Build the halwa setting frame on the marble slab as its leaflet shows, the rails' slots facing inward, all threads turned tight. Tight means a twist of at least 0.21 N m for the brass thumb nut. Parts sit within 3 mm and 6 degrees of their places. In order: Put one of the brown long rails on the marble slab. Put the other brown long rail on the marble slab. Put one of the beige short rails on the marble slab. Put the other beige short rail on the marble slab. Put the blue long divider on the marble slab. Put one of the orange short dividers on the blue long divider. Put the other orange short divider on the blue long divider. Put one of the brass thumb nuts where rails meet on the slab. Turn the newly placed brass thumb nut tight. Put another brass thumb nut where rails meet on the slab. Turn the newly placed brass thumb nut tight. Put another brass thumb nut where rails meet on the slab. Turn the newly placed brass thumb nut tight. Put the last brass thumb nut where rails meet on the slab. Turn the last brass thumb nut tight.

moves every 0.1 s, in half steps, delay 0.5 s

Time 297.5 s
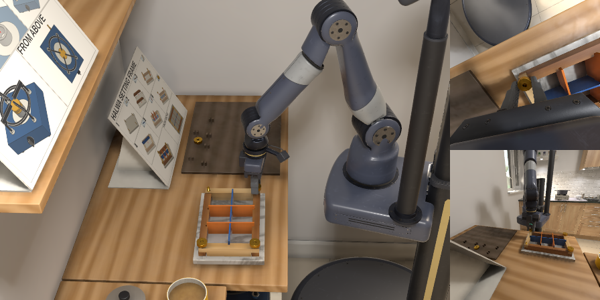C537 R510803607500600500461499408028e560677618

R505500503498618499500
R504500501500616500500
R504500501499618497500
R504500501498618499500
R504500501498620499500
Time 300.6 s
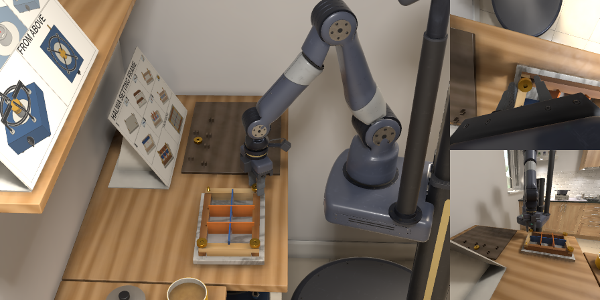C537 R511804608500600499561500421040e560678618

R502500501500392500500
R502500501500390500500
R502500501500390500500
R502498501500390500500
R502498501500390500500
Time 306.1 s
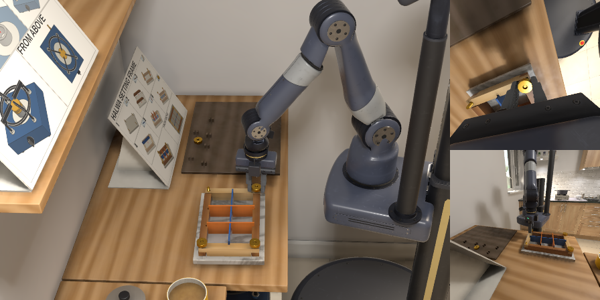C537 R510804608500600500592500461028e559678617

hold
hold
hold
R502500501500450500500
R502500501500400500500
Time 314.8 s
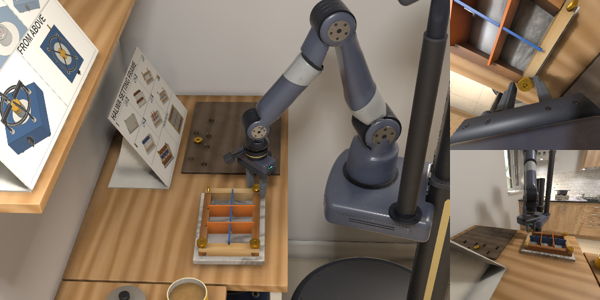C537 R510804607500600500419500559039e559678617

R502500501500594500500
R502500501500612500500
R502500501500616500500
R502500501498616499500
R502500501498616499500
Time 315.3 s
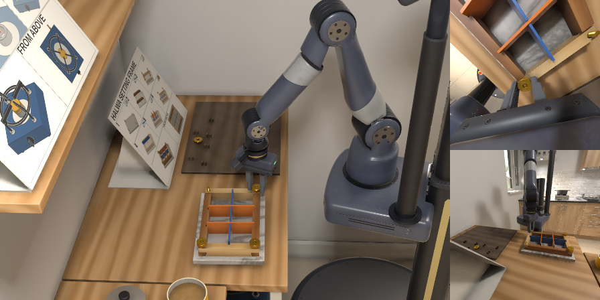C537 R510804607500600500413500549028e560678618

R502500501499616502500
R502500501499616502500
R501500503497616501500
R502498504497616501500
R502498504499616502500
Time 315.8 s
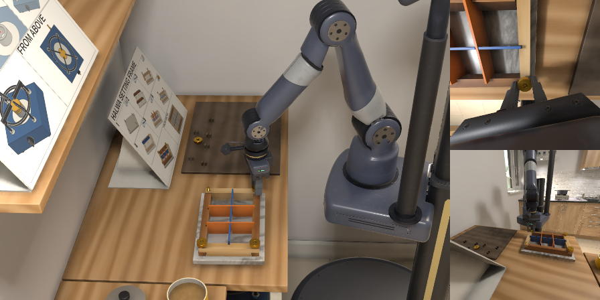C537 R510804607500600500499500600028e559678617

R502498504499618502500
R503498502500618500500
R503500502498610499500
R503500502500570500500
R503500502500526500500
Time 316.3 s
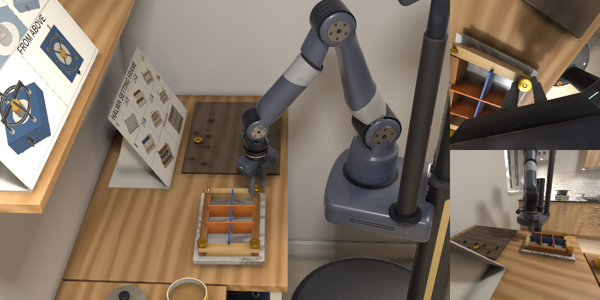C537 R510804607500600499589500546028e560678617

hold
hold
R502498501500544500500
R502498501500588500500
R502500501499606502500
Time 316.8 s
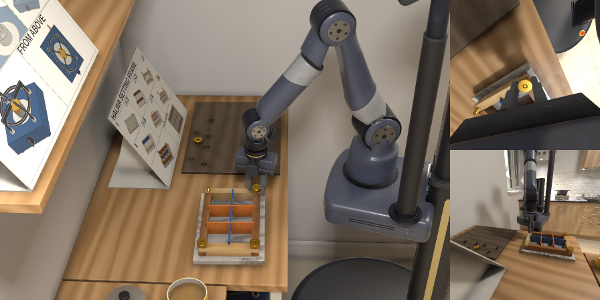C537 R510804608500600500593500464028e560678617

R502500501499598502500
R502498501500560500500
R500498500500524500514
hold
hold
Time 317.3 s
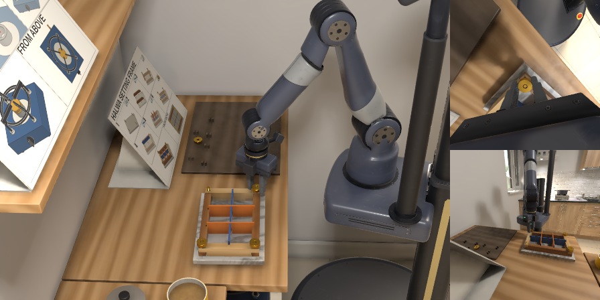C537 R511804608500600500571500429029e560678617

hold
hold
hold
R501478503
R499456504500498500500
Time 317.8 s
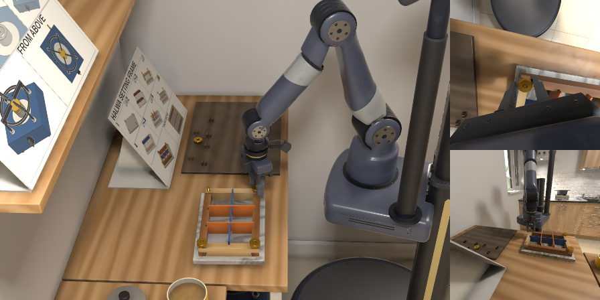C537 R511804607500600500540500409042e560678617

R490444519500488500500
R476446540500476500500
R458468568500460500500
R447494587500446500500
R442508596501440498500
R442508596503438499500
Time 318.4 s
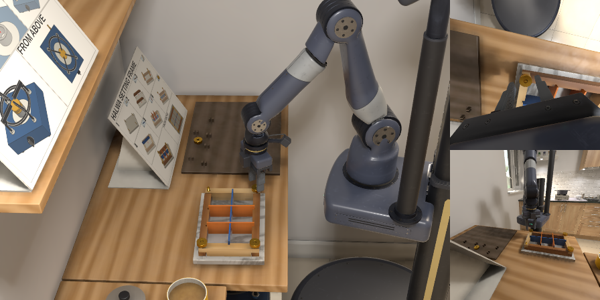C537 R510796609500600500544500410043e565675619

R442508596502438501500
R442508596500440500500
R441510598500438500500
R440510595502438501500
R440508595502438501500
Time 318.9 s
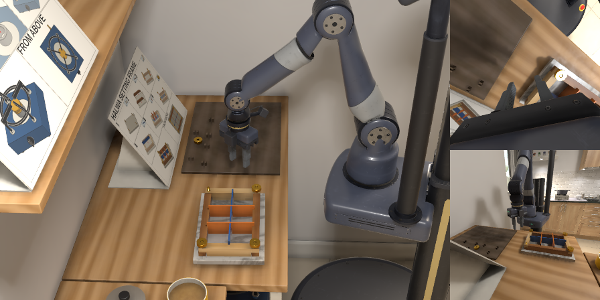C537 R495793632500600500581500442043e558678627

R442508596502438501500
R444512592502438501500
R447516585502438501500
R457520570502450501500
R470526552500466500500
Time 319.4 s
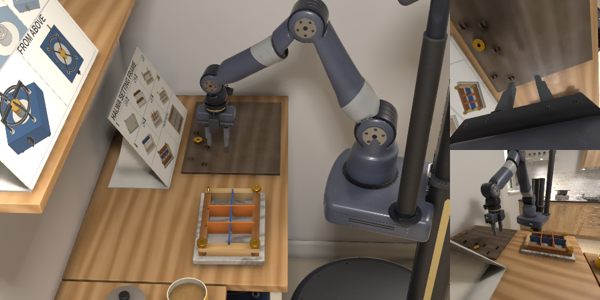C537 R479795658500600499600500496043e544687639

R482532531500482500500
R492534516
R498522506
hold
hold
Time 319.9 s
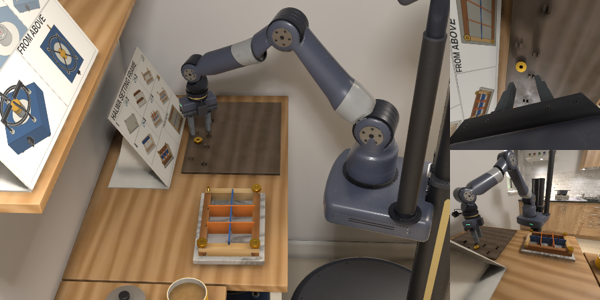C537 R466801678500600499590500544043e533700651

hold
hold
hold
hold
hold
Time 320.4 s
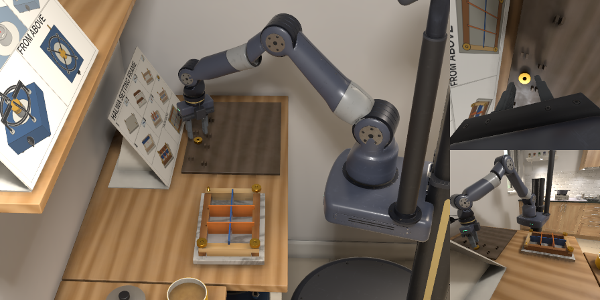C537 R464806681500600499589500546043e531704653

R501498498
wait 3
R503518499502500501500
R503536499
R503538499
R502526501
R503512499
hold
hold
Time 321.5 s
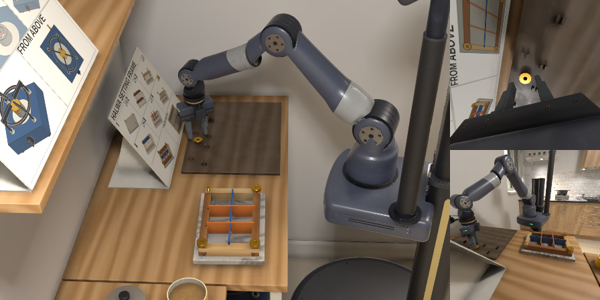C537 R464808680500600500589500546043e529705653

R502498501500500500460
R502498501500500500460
R502498501500500500461
hold
hold
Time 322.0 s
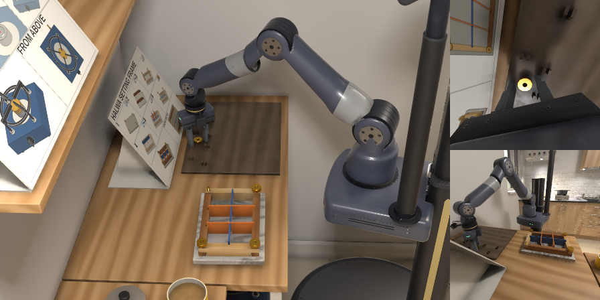C537 R464813680500600500589500546043e528707653

R503498499
hold
hold
R502474501
R501446498
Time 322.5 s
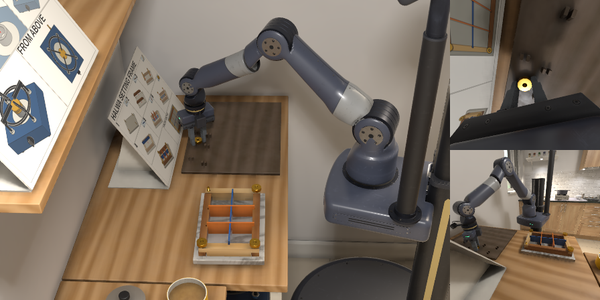C537 R464813680500600500589500546028e528707653

R502422494
R503414488500498500500
R506422476500482500500
R507442464500460500500
R507460459501434498500
R507474459501414498500
R509484458498406499500
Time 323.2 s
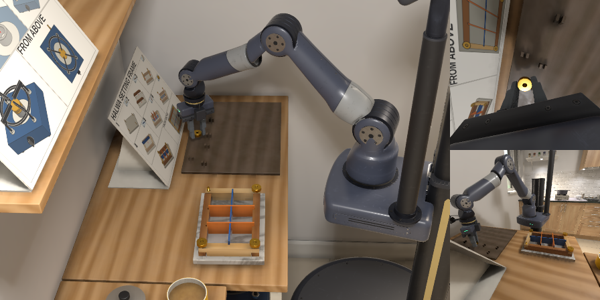C537 R464801680500600500589500546028e533700651

R509490453498406499500
R511492447500406500500
R513496444500404500500
R511498443500404500500
R510498444501406498500
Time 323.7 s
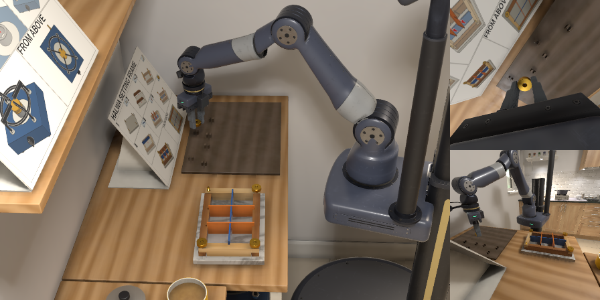C537 R466789669500600501551500586028e538693644

R511498443500404500500
R511498443498404499500
R511498443500404500500
R511498443500404500500
R513498444500406500500
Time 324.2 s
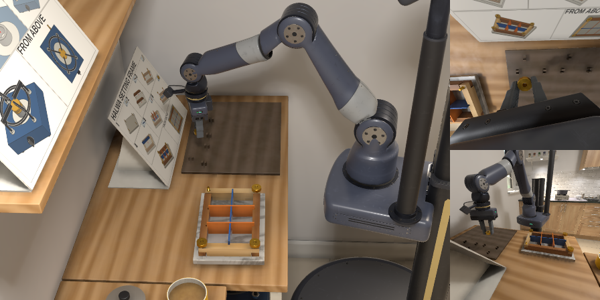C537 R468788655500600500464500593028e541689637

R510498444500406500500
R511498443500404500500
R510498444500404500500
R512498446498406499500
R511500447498404499500
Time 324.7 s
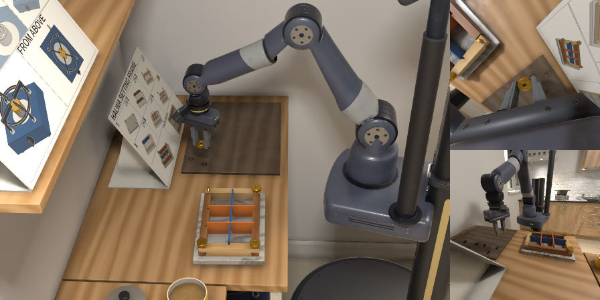C537 R471788639500600500404500528028e543687630

R509500453500404500500
R510502456500404500500
R509504461500412500500
R509508465500424500500
R508516469500454500500
